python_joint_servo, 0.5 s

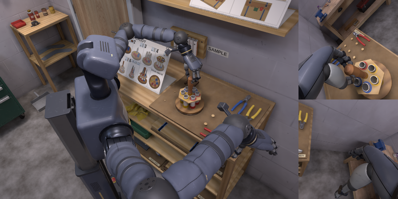R joints -11 127 18 115 100 -49 42, 506 -328 305, 0 0 -100, 100 0 0, 96, tips 15 -12 123, 21 106 124, 4 106 125, -13 107 122, -28 104 102. L joints 109 59 -104 103 119 -57 -32, 512 199 217, 0 0 -100, -35 94 0, 25, tips 15 -26 125, 24 -67 126, 5 -65 125, -10 -43 56, -22 -41 51. Torso joints 714. Base. Camera 113 -656 1004, 13 70 -70, 96 -27 -9
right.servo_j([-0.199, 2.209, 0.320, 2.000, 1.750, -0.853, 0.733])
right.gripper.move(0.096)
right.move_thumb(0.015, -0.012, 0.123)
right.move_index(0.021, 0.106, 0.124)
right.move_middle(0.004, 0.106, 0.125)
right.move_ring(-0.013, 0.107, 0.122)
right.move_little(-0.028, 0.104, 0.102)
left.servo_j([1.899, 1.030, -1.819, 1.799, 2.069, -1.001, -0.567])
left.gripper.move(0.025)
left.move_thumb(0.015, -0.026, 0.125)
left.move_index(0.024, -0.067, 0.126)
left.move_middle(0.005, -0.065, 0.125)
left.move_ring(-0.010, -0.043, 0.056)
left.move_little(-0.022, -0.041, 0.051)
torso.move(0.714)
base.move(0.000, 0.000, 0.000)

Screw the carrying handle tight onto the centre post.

right.servo_j([-0.199, 2.208, 0.320, 1.998, 1.751, -0.854, 0.732])
left.servo_j([2.031, 1.066, -1.948, 1.980, 1.712, -0.873, 0.117])
left.gripper.move(0.036)
left.move_thumb(0.016, -0.021, 0.125)
left.move_index(0.024, -0.072, 0.126)
left.move_middle(0.005, -0.072, 0.125)
left.move_ring(-0.010, -0.042, 0.059)
left.move_little(-0.021, -0.040, 0.054)
